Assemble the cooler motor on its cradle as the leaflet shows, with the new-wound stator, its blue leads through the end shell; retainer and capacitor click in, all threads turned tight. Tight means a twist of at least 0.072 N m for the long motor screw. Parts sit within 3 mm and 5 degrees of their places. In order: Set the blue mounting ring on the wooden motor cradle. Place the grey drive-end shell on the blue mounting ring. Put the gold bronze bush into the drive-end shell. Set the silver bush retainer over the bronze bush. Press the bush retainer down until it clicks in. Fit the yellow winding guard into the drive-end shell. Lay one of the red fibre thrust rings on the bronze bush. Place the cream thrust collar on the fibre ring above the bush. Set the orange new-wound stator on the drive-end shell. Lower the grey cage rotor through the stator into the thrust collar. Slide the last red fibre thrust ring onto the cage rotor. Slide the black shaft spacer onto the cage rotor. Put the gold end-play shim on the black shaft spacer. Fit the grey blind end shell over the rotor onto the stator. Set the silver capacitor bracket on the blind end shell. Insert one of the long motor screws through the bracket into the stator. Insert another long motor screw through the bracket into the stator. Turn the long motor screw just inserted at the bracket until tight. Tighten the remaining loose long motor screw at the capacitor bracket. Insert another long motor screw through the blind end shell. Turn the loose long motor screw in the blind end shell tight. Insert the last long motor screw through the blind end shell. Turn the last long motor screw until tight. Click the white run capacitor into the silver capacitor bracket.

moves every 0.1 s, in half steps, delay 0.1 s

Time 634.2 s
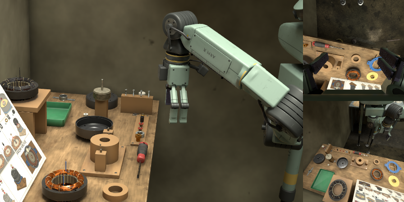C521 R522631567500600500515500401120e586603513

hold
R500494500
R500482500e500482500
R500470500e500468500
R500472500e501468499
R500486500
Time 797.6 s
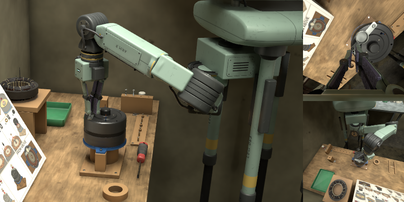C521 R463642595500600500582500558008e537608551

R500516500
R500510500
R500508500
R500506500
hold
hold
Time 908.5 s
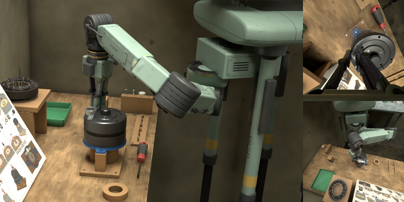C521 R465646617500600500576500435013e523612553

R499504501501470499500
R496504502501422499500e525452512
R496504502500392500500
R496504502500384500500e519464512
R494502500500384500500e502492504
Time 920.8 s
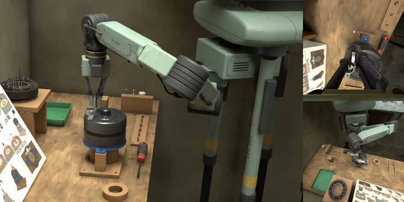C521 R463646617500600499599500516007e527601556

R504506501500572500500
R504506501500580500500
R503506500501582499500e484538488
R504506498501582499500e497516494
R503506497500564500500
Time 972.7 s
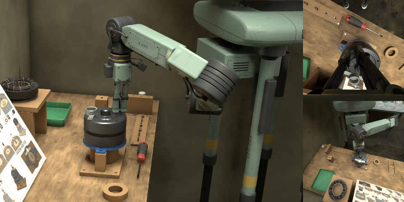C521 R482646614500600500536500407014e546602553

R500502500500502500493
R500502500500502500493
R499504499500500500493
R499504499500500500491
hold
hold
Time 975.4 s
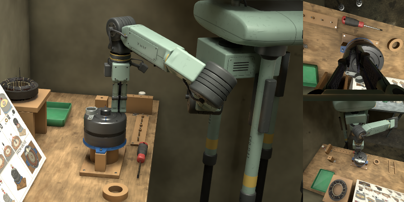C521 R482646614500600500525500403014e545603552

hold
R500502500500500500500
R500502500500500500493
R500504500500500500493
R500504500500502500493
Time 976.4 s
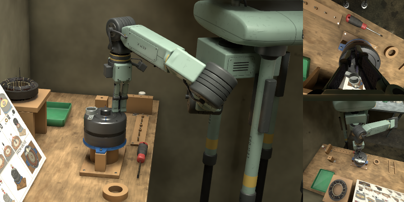C521 R482646614500600500535500406007e545604552

R500504500500506500500
R499504501500532500500
R500504503500562500500
R499504504500578500500
R502504504500580500500e477528493
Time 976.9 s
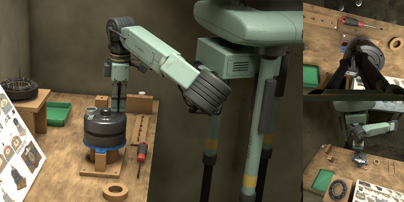C521 R482646614500600500507500400007e541608550

R502504504500580500500e490514496
R502506504500576500500
R501506501500550500500e483524495
R500506500501520499500
hold
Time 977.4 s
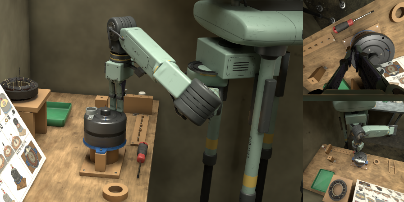C521 R482646615500600500452500412007e535614549

hold
R500504500500502500510
R500502500500494500506
R500502497500454500500
R498502493500410500500e547446514
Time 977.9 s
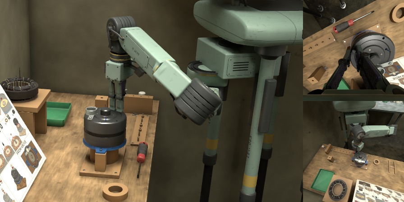C521 R482646616500600500457500410013e535614549

R500502492500388500500
R501502493500388500500e540458515
R501504496500432500500e514490502
R500504497500476500500
hold
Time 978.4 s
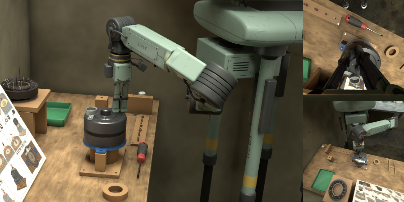C521 R482646614500600500535500406013e545603552

hold
R499502499500502500493
R499504499500502500493
R500504500500502500493
R500504500500500500495
hold
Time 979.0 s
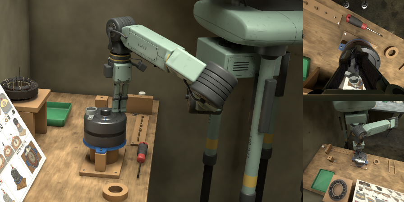C521 R482646614500600500535500406008e545603552

hold
hold
hold
R500504500500504500500
R501504501500526500500
R500504503500556500500
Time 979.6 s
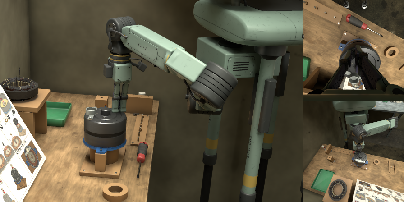C521 R482646614500600500533500406008e545603552

R500504503500574500500
R502504504500580500500e468538490
R502504504499580499500e486516495
R504506504499580499500e481520497
R504506501499558499500
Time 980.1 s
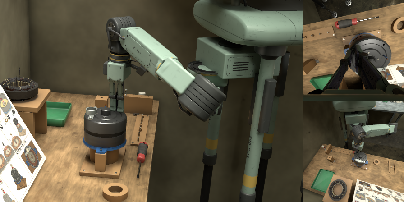C521 R481646615499600500468500405007e538611549

R503506500501526499500
hold
R503504497499504499500
hold
R503504497499502499507
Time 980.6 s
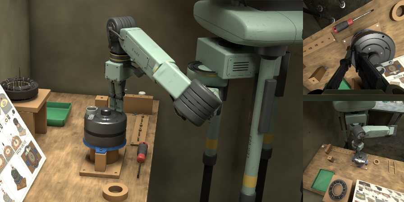C521 R482646616500600500451500413007e535615549

hold
R503502497499500499500
R503502497499466499500
R503502494500420497500e543448512
R502502491501394499500
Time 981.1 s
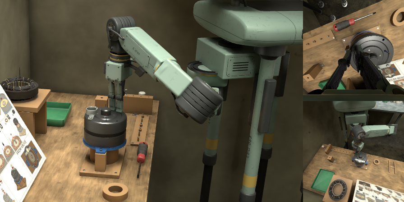C521 R482646615500600500468500405013e536613549

R501504493500386500500e547448516
R503504494500416500500e522478509
R501504499500466500500
R500504500500492500500
hold
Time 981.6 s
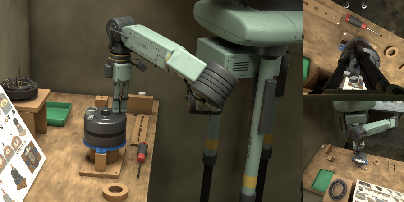C521 R482646614500600500535500406014e545603552

R500504500500500500493
R500504500500500500493
R500504500500502500493
R499504501500502500494
R500504500
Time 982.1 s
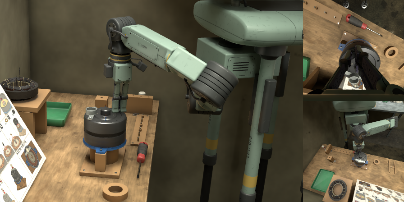C521 R482646614500600500535500406008e545603552

hold
hold
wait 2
R499504501500524500500
R500504503500556500500
R499504504500576500500
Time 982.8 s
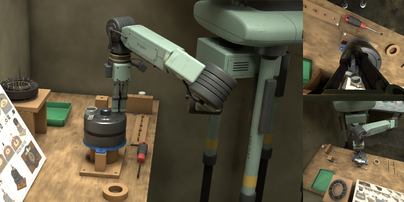C521 R482646614500600500525500403008e544604552

R499504504500580500500e458550486
R502506504500582500500e480524495
R502506504500578500500e487516496
R501506501500556500500
R500506500501528499500
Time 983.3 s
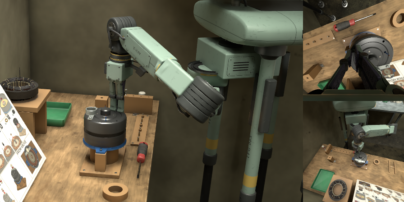C521 R482646615500600500457500410008e537613549

hold
hold
R500504500500502500506
R499502499500494500500
R497502497500454500500e527470506
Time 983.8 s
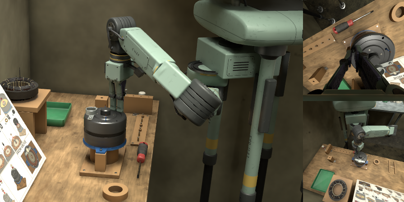C521 R482646615500600500452500412008e535615549

R497502494500410500500
R501504493500388500500e559432522
R501504493500390500500e542456514
R501504496500430500500e514490502
R500504497500472500500
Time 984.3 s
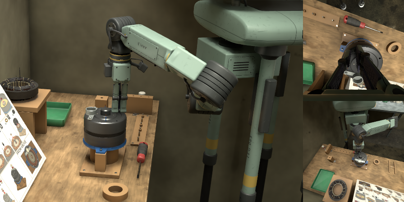C521 R482646614500600500530500405014e545603552

hold
hold
R500504500500502500493
R500504500500502500493
R500504500500502500493
R500504500500502500495
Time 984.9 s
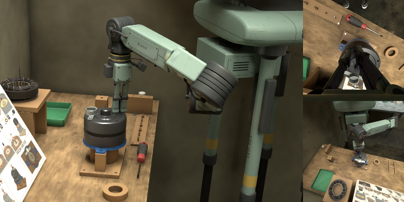C521 R482646614500600500536500407009e545603552

hold
hold
hold
hold
R500504500500506500500
R499504501500532500500
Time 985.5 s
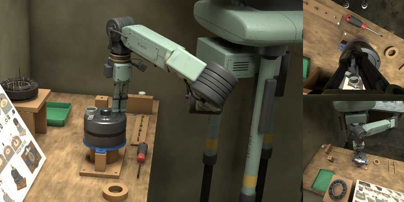C521 R482646614500600500535500406007e545603552

R500504503500562500500
R499506504500578500500
R499506504500580500500e467542489
R502506504500582500500e487518496
R502506504500576500500
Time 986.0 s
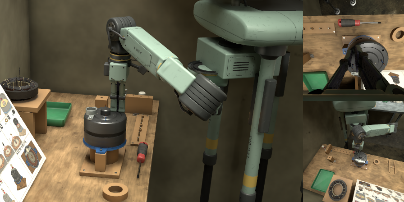C521 R482646615500600500485500401008e538612549

R501506501500550500500e486522495
hold
hold
hold
R500504500500502500510
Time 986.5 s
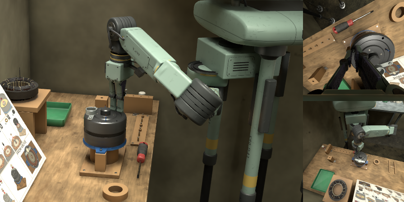C521 R482646615500600500452500412007e536614549

R499504499500494500506
R498502496500454500500e524472506
R497504494500410500500
R500504494500388500500e559432522
R503504494500394500500e540458515
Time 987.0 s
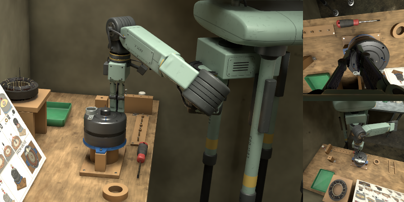C521 R482646615500600500494500400014e540608550

R500504494500432500500e514492502
R497504494500474500500
R497504497
R499504499500500500500
R499500499500502500504
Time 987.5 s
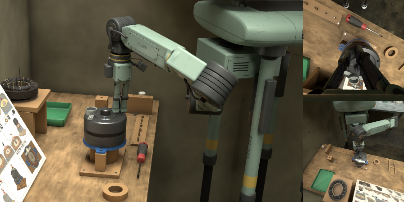C521 R482646614500600500536500407013e545603552

R499484499
R499466501
R500456506
R501460517500502500500
R500476544500506500500
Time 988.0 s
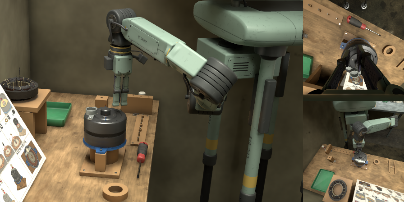C521 R482639615500600500535500406017e545601553

R500492571500510500500e437492513
R502500575500510500500e428498513
R501504564500508500500e433504514
R501508558500506500500e434508516
R500512562501508499500e434504518
